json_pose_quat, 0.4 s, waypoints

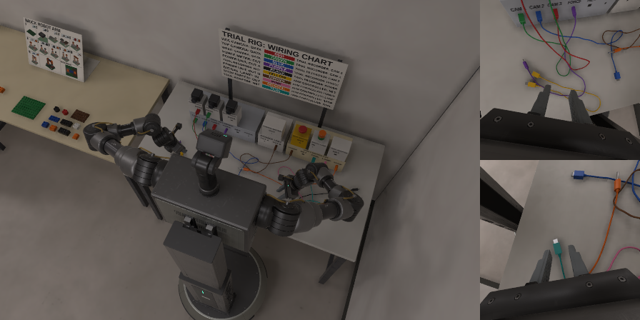R 383 -189 84, -20 46 -86, 91 41 0, 33. L 392 341 209, 34 -16 -93, -42 -91 0, 36. Base. Camera -403 -300 1874, 44 18 -88, 36 -93 -1
{"right": {"position": [0.383, -0.189, 0.084], "rotation": [0.218, -0.524, -0.811, -0.142], "gripper": 0.033}, "left": {"position": [0.392, 0.341, 0.209], "rotation": [0.041, 0.958, -0.213, 0.186], "gripper": 0.036}, "base": [0.000, 0.000, 0.000]}

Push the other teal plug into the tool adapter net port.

{"right": {"position": [0.368, -0.182, 0.055], "rotation": [0.226, -0.477, -0.839, -0.129]}, "left": {"position": [0.392, 0.342, 0.208]}}
